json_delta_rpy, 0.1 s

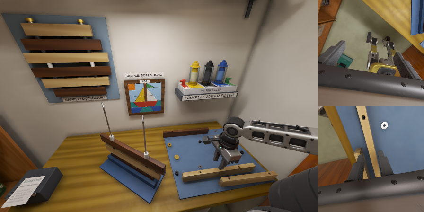R 240 -447 111, 1 1 -100, 91 -41 0, 31. L 330 219 446, 0 0 -100, 0 -100 0, 110. Base. Head -32 29. Camera 117 -48 579, 74 -47 -48, -53 -85 0

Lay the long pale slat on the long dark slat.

{"right": {"position": {"x": 0.0, "y": -0.6, "z": -8.2}}}
